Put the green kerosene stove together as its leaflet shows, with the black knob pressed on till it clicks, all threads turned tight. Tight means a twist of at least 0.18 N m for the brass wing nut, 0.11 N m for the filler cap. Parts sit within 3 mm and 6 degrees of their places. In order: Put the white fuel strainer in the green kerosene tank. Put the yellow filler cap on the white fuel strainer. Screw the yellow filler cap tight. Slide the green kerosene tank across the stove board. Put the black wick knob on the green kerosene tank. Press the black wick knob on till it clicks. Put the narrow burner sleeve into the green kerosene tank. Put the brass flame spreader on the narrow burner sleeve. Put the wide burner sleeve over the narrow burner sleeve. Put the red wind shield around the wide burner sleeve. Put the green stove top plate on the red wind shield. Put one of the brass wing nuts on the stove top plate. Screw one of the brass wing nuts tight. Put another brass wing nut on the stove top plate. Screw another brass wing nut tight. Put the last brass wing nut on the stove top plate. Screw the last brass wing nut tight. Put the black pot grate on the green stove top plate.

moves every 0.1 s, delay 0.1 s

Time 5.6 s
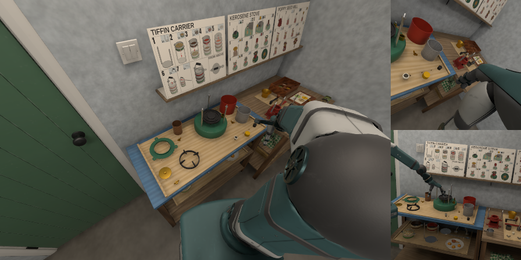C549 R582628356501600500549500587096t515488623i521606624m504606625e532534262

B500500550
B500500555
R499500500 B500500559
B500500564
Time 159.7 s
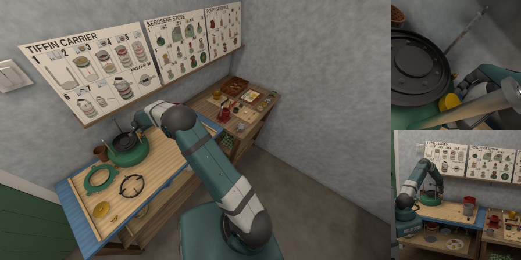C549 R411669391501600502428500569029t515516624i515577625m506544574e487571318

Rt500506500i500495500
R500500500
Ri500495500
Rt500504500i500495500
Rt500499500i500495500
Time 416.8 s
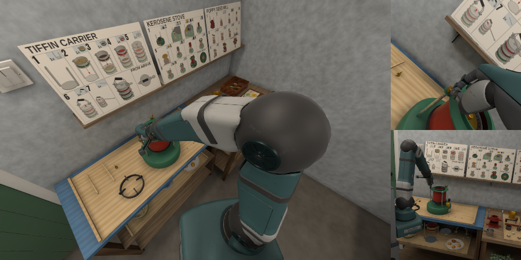C549 R438634349486598513426481565000t521566610i521570626m506544574e522535280

R486499499500498500500i501491499
R487500502t501505496i500491498
R489501506i499493499
R491500509i499494499
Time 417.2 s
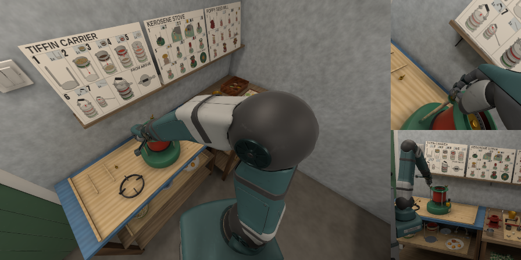C549 R434633349485598512425481563000t522565610i522569626m506544575e520536282

R495500511500501500500
R499500512500502500500
R503500512500502500500
R506500511500502500500t500505497
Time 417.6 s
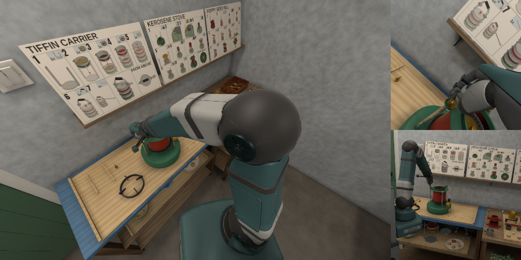C549 R432633354486598513426481565000t522566610i522569626m506544574e518537284

R509500508500503500500
R512500505
R513500501500502500500
R513500498
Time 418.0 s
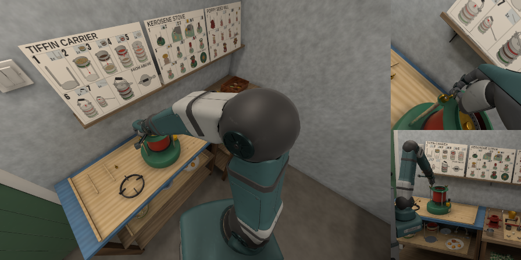C549 R436634356486598513428481567000t522566610i522570626m506544575e519536283

R511500495i499493499
R509500492
R506500489500499500500
R503500488t501504497i500493499
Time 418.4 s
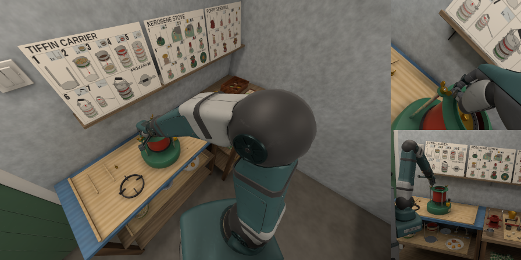C549 R440634354486598513429481567000t521566610i521571627m506544575e522535281

R498500489500498500500i500493499
R494500489500497500500
R491500491500497500500
R489500494i500494499
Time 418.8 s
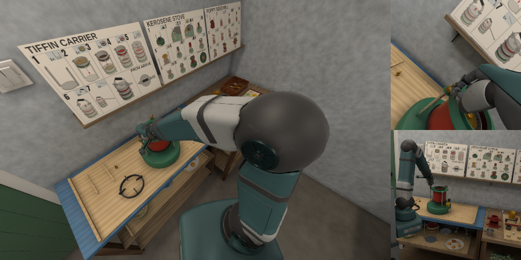C549 R439634349486598513427481565000t521566610i521571627m506544575e523535279

R487500497500498500500
R486500499500498500500i500494499
R487500503
R489500507
